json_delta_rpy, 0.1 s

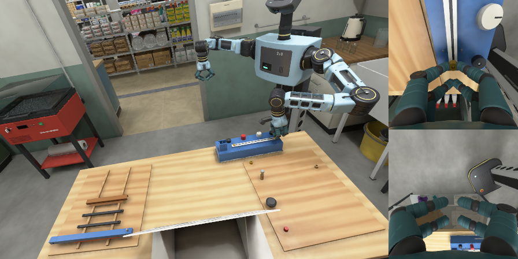R 362 -340 235, 0 0 -100, -87 50 0, 13, tips 19 -15 109, 19 14 109, -19 15 109, -19 -15 109. L 352 237 92, -14 8 -99, -53 -85 0, 8, tips 20 12 130, 19 -13 131, -19 -4 130, -19 5 130. Base. Camera 1083 678 770, -39 -70 -60, -81 57 -14

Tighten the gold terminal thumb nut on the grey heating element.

{"left": {"rotation": {"roll": 0.4, "pitch": -0.4, "yaw": -0.6}, "grip": 0.00}}
